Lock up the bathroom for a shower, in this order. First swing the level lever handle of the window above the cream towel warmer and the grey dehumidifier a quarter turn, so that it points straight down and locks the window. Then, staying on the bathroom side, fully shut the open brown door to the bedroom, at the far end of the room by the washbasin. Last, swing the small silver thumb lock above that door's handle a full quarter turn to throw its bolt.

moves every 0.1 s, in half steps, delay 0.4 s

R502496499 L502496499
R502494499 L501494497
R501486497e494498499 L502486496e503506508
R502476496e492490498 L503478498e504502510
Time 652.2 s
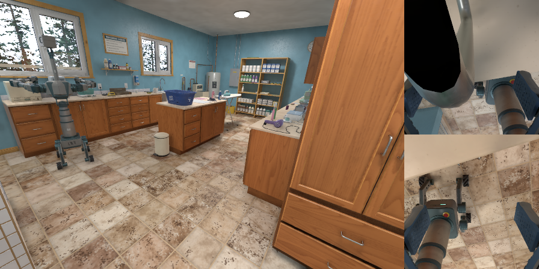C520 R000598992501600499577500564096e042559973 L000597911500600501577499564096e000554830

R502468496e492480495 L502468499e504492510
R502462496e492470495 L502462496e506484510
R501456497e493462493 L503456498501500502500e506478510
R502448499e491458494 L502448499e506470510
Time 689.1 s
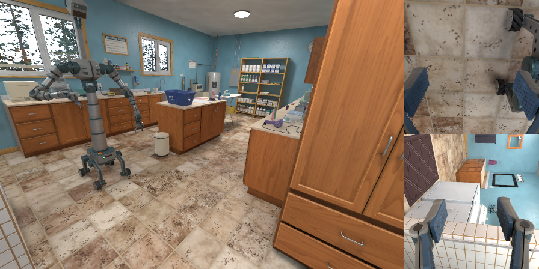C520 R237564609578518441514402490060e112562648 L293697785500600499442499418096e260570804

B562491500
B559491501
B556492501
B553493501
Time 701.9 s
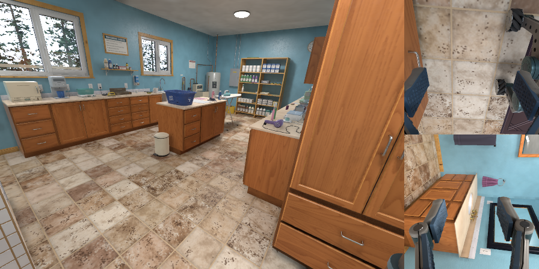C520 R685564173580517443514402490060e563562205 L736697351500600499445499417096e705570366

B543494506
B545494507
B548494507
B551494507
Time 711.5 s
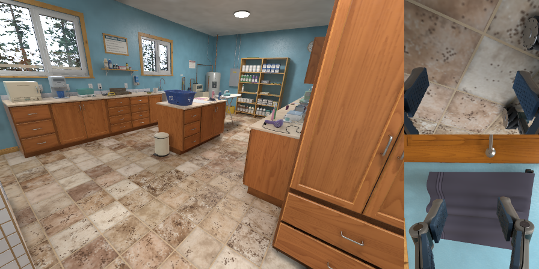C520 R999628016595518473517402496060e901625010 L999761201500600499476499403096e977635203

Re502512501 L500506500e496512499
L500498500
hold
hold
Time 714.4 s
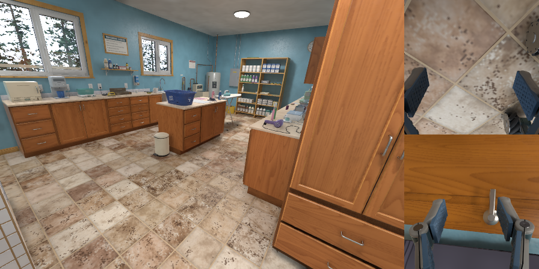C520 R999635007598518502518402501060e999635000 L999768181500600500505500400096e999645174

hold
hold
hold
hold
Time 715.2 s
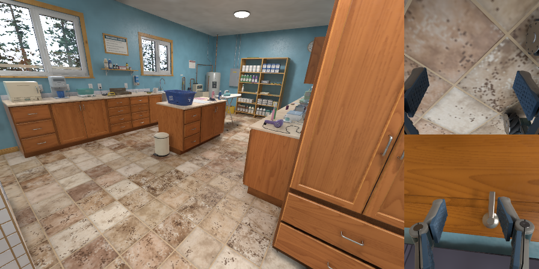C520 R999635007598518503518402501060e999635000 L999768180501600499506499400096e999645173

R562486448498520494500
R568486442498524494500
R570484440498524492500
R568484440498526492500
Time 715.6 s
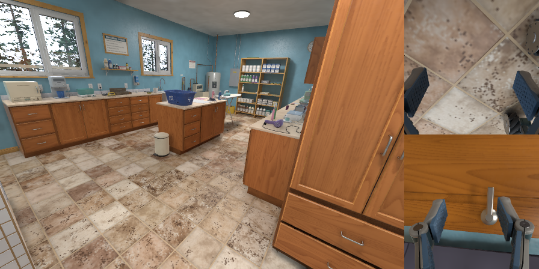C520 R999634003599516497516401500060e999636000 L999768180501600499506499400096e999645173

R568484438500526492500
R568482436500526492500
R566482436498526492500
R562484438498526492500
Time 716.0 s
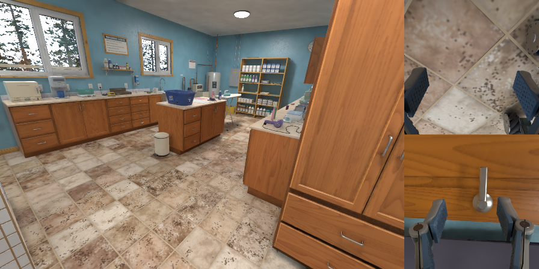C520 R999632000597510480510401500060e999641000 L999768180501600499506499400096e999645173

R556484444498526492500
R542486456498520494500
R526490470500514496500
R510492484500508498500
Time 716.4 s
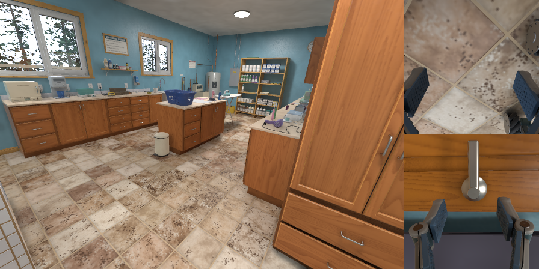C520 R999629000592504461504400499060e999643000 L999768180501600499506499400096e999645173

R502496496
hold
hold
R516500500500496500500
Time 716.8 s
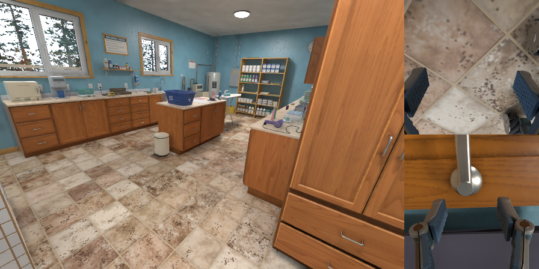C520 R999627000586500449500400500060e999643000 L999768180501600499506499400096e999645173

R538504502500490500496
R558508504500484500500
R568508504500482500493
R566506500500486500500
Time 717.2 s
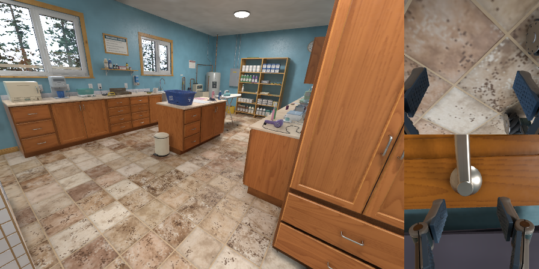C520 R999627000586500449500400500060e999642000 L999768180501600499506499400096e999645173

R558504496500488500496
R552502492
R546500486500496500496
R538498486
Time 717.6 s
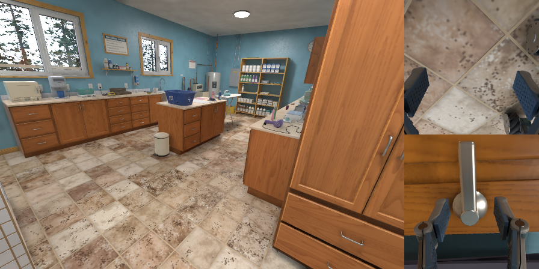C520 R999629000591500459500400500053e999638000 L999768180501600499506499400096e999645173

R530496490
R516496494
hold
hold
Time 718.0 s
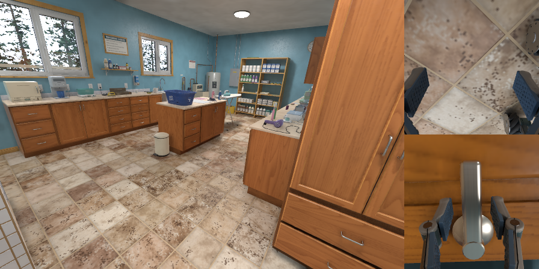C520 R999630000593499463500400501045e999633000 L999768180501600499506499400096e999645173

R496496500502500500460
R498496500502500500460
R498496500500500500460
R498496500500500500462
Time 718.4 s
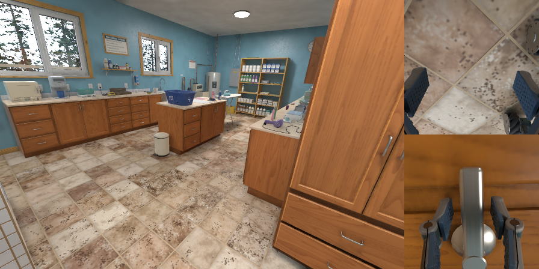C520 R999630000593500463500400501045e999630000 L999768180501600499506499400096e999645173

hold
hold
hold
hold
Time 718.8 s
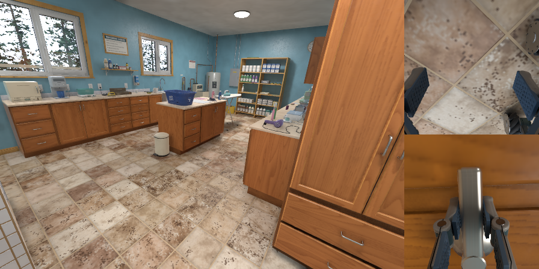C520 R999630000593500463500400500023e999629000 L999768180501600499506499400096e999645173

R484498512500498500500
R468498528
R450498546500496500500
R440498556500494500500
R436498566498494500500
R436498572498496500500
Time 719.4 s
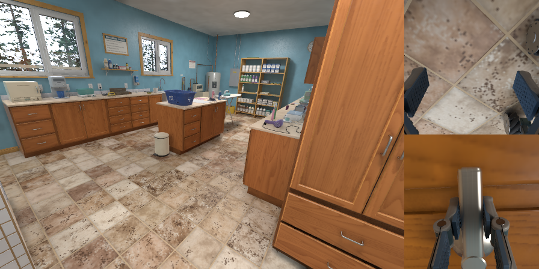C520 R999630000593500463500400500023e999630000 L999768180500600499506499400096e999645173

R436498576500496500500e452528506
R438500580500494500500
R442500580500494500500
R444500582500494500500
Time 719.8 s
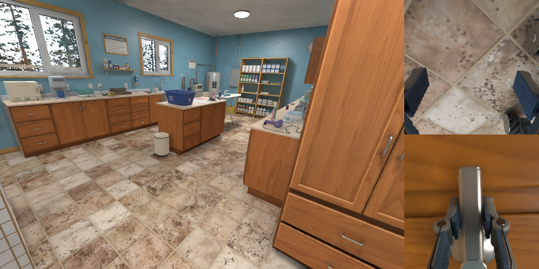C520 R999630000594500467500400500023e999638000 L999768180501600499506499400096e999645173

R446500586500494500500
R448500588500494500500
R450500590498494500500
R454500588498494500500
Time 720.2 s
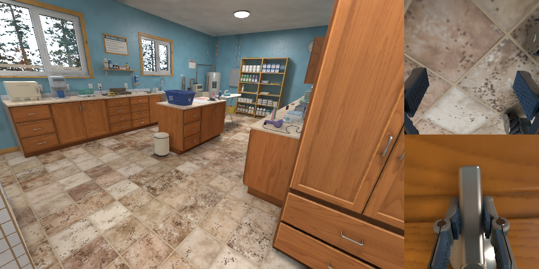C520 R999630000596500471500400500023e999645000 L999768180501600499506499400096e999645173

R462500580500494500500
R470500568500494502500
R482500548500496502500
R490500532
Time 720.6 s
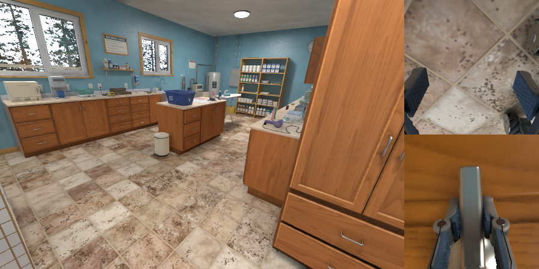C520 R999630016597499474499400500023e999650000 L999768180501600499506499400096e999645173

R500500514
R504500504500498500532
hold
R506500498
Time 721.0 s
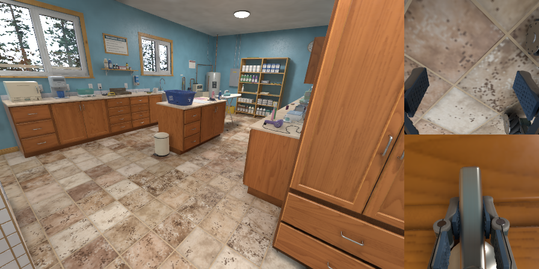C520 R999630030597500478500400500023e999652004 L999768180501600499506499400096e999645173

hold
hold
hold
hold
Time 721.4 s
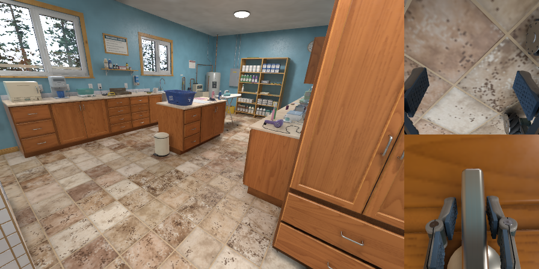C520 R999630031598500479500400500044e999653005 L999768180501600499506499400096e999645173

hold
hold
hold
R498498496
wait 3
R474498500
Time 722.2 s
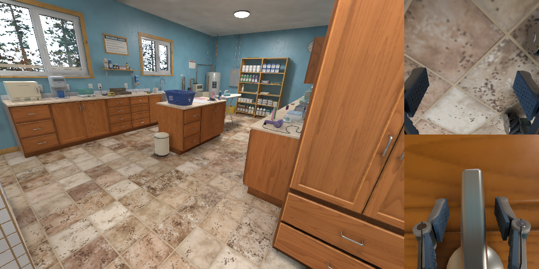C520 R999630031598500478500400500055e999653005 L999768180501600499506499400096e999645173

R446498500
R422498500
R408498498502496500500e424502472
R412496490502484498500e422490438
R422496482502474496500e424474410
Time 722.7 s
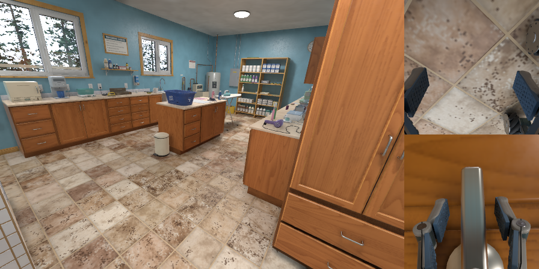C520 R999630031598500478500400500055e999653005 L999768180501600499506499400096e999645173

R440494474502468494500
R454494472502466494500
R462494472502464494500
R462494474502464494500
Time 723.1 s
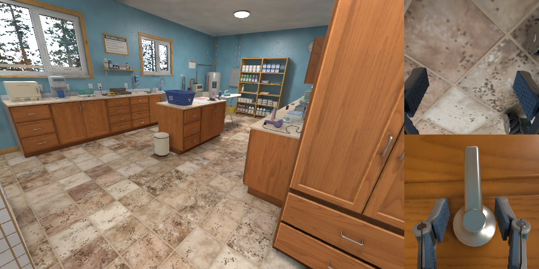C520 R999630030599500484500400500055e999653000 L999768181501600499506499400096e999645173

R460492474502464494500
R460492474502464494500
R460492474502464494500
R464492472502464496497
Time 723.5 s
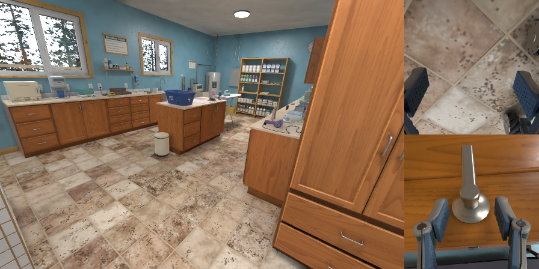C520 R999629025600496509496400497055e999643000 L999768180501600499506499400096e999645173

R476480456502468496500
R494464438502474494495
R516450430502482496500
R534442426500492498496
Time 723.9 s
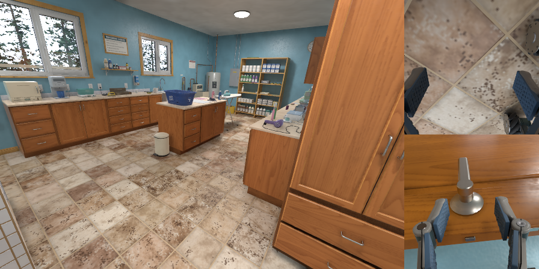C520 R999628019593492536494400494055e999633000 L999768180501600499506499400096e999645173

R544438424500498498500
R544438424502500498496
R542438426
R542438428500498500495
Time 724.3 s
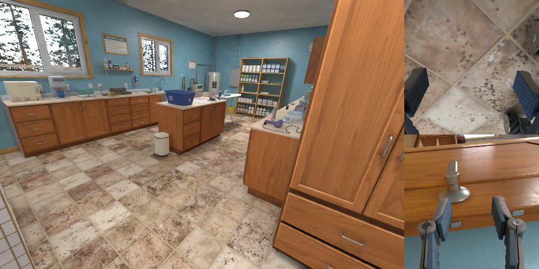C520 R999621007584490554493401492048e997628000 L999768180501600499506499400096e999645173

R546436434500494498500
R552436446500490498500
R560440478502480496500
R564446510502472496500
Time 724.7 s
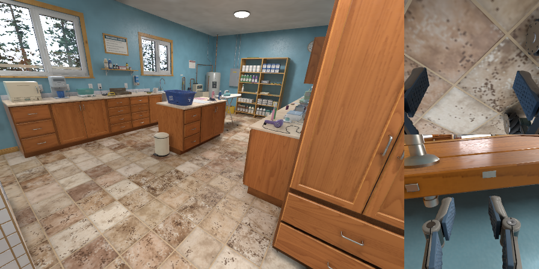C520 R999609000583489555492401491040e999621000 L999768180501600499506499400096e999645173

R564452530502468496500
R560454538502466496500e616486506
R556458544502466494500
R552462548500470496500
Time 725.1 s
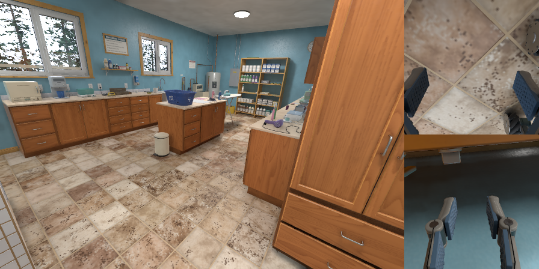C520 R999596000576487563492401490036e999614000 L999768180501600500506499400096e999645173

R540470550500476496500
R524478552500484498500
R510490550500492500500
R502496544
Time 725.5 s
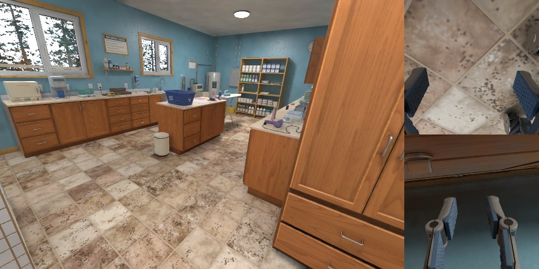C520 R999587000557483580491401485036e999610000 L999768180500600500506500400096e999645173

R498498526
R498496510
R498498502
hold
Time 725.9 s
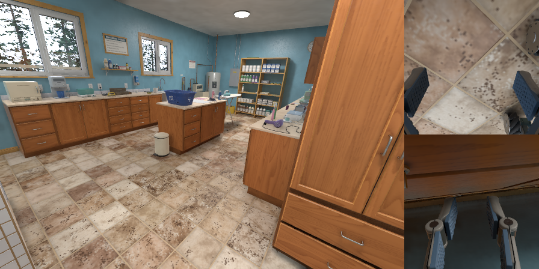C520 R999582000546482587492402484036e999609000 L999768180501600499506499400096e999645173

hold
hold
R498496504
hold
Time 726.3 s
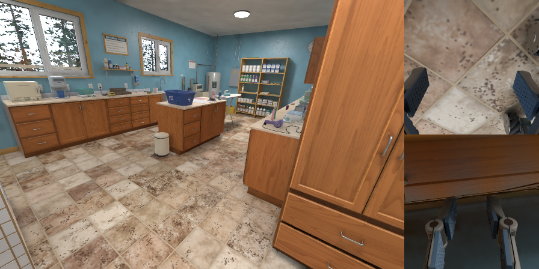C520 R999582000546482587492402484036e999610000 L999768180501600499506499400096e999645173

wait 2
R490498510500500502500
R484498520502498504500
R482496524502498506500
R484496522502498506500
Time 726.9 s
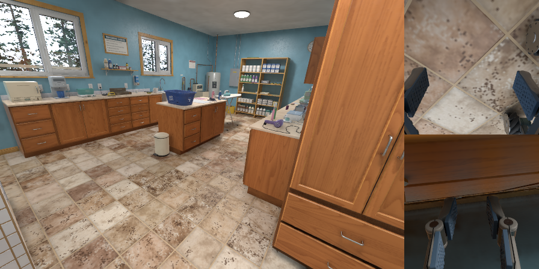C520 R999582001546482587492402484036e999610000 L999768180501600499506499400096e999645173

R484496522502498506500
R484496526502498506500
R476496536504496508500
R472496544504496510500
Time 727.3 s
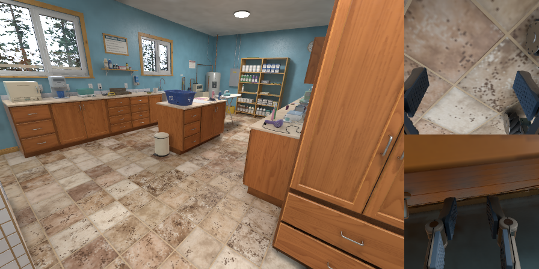C520 R999582004546483587495402483036e999610000 L999768180501600499506499400096e999645173

R468496550504494514500
R466496554506494516500
R462496564506494518500
R458496572506494518500
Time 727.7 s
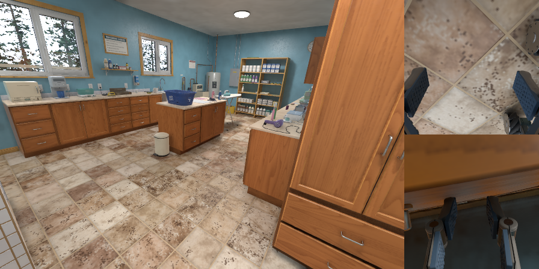C520 R999582009546483587500402481036e999610000 L999768180501600500506500400096e999645173

R456496582508494520500
R454496588508492524500
R454496592508492524500
R458498594508492524500
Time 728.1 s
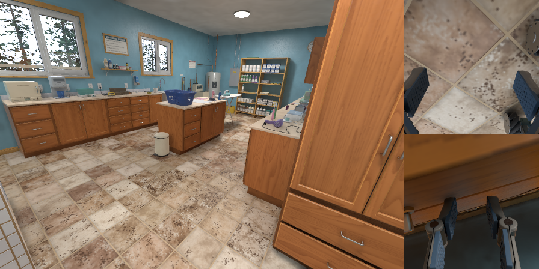C520 R999582021544485588513403477036e999608000 L999768180501600500506499400096e999645173

R462498594508492524500
R464496594508494526500
R466496594508494526500
R466496596508494524500
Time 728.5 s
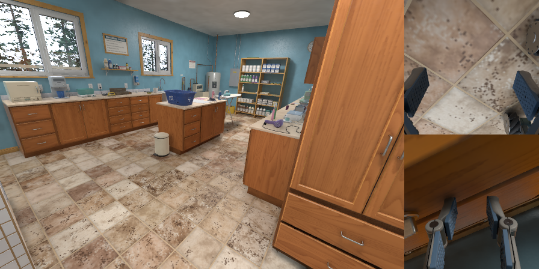C520 R999582039543487589530409472036e999605000 L999768180501600499506499400096e999645173

R470496596506494524500
R472496598506494526500
R476498598506494526500
R478498598506494524500
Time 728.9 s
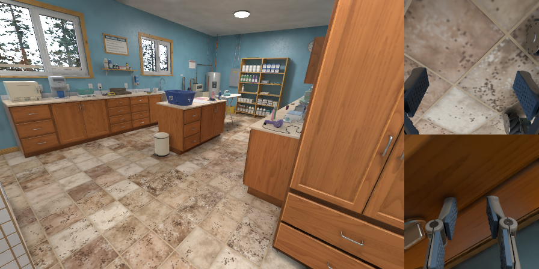C520 R999582057541488590546417469036e999598000 L999768180501600499506499400096e999645173

R480498598506494524500
R482498598504496526500e572476582
R486496598504496526500e566478588
R488496598506496524500e556492588
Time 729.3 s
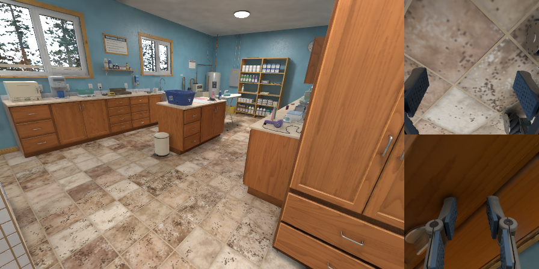C520 R999582081539490592564431466036e999587000 L999768180501600499506499400096e999645173

R490496594506496522500e548498590
R492496588506496522500e538502586
R494496582506496522500e530502582
R496496578504498520500
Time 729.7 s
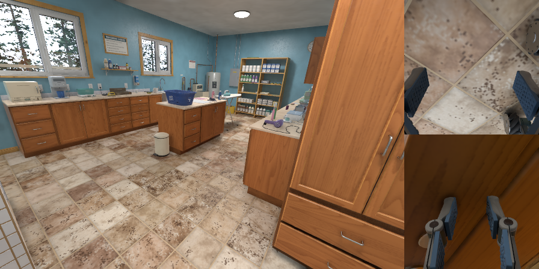C520 R999583103537494593577446466036e999583000 L999768180501600499506499400096e999645173

R498496574504498520500
R500496568504498518500
R502496564504498516500
R502494560504498516500
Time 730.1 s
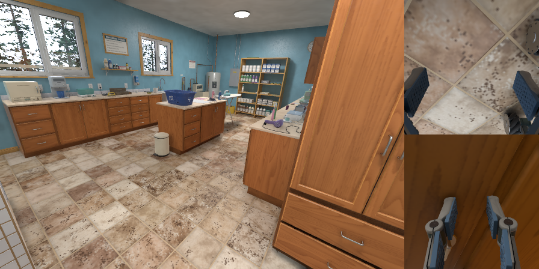C520 R999583123535495594586462466036e999584000 L999768180501600499506499400096e999645173

R502494556504498516500e506500560
R504496552504498514500e502502556
R504496548504498512500e500502550
R502494542504500510500
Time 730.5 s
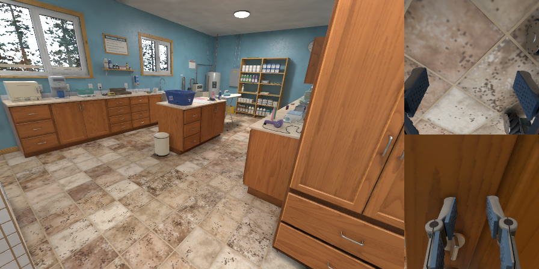C520 R999583139533498594591475467036e999585007 L999768180501600499506499400096e999645173

R504496536502500510500
R504496532502500510500
R502496528502498508500
R500496524502498506500
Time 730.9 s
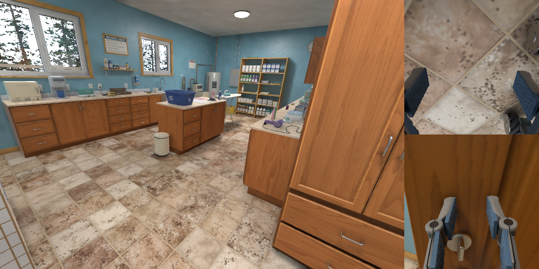C520 R999583151532498595594486468036e999585019 L999768181501600499506499400096e999645173

R502496520502500506500
R502496520502500506500
R500496520500500506500
R500496518500500506500
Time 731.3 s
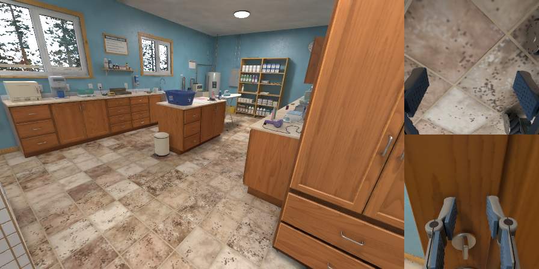C520 R999583159531499595595494469036e999585027 L999768181501600499506499400096e999645173

R500496510
hold
hold
hold
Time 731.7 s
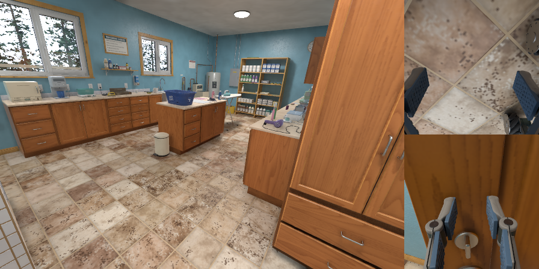C520 R999583164531500595595499469036e999585032 L999768181501600499506499400096e999645173

hold
hold
R498496494
hold
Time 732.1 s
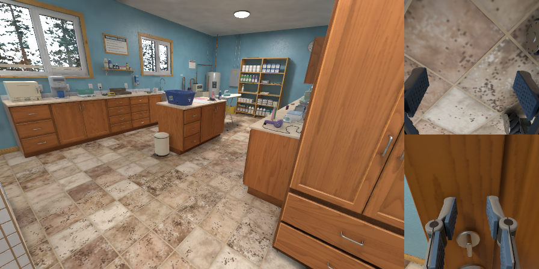C520 R999583166531500595595500469036e999585033 L999768181501600499506499400096e999645173

hold
hold
R498496496
R500496492 B500501501
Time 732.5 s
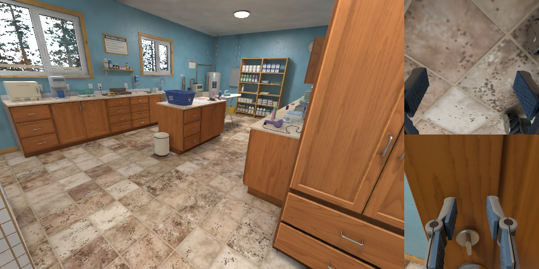C520 R999583165531501595595500469036e999585033 L999768181501600499506499400096e999645173

R502496488 B500502503
R504498484500502500500 B500503505
R506498480 B500505506
R508498476500504500500 B500506507
R508496472 B501506509
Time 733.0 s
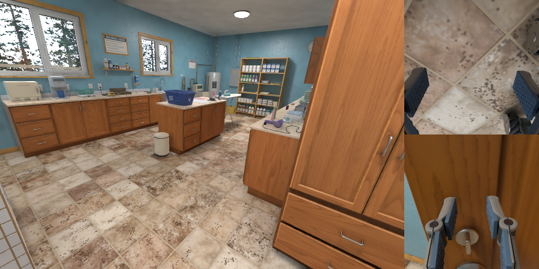C520 R999583165531500595595500469036e999585033 L999768181501600499506499400096e999645173

R511496466502504500500e505500472 B501507510
R515496460502506500500e505498468 B500509512
R515496459500506500500e503502466 B500510513
R512496456500506498500e502504462 B500510514
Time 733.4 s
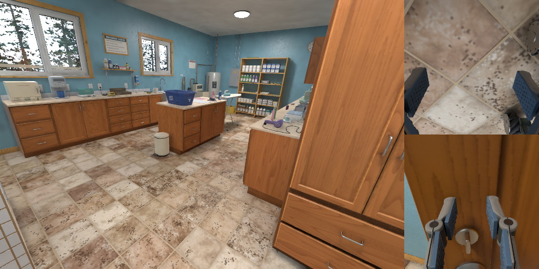C520 R999583165531501595595500469036e999585033 L999768184501600499508499400096e999645175

R517498451500506498500e502504458 B500511515
R520498445500506500500 B501512517
R520496443500506500500 B501513518
R521496444500508500500 B500513518
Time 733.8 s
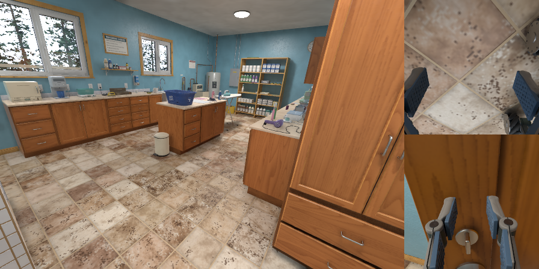C520 R999583165531500595595500469036e999585033 L999768190501600499512499401096e999645180

R520496440500508500500 B500514519
R522494436500508500500 B500515520
R525496433500508500500e496500439 B500515521
R524498433502508500500e495498439 B501515522
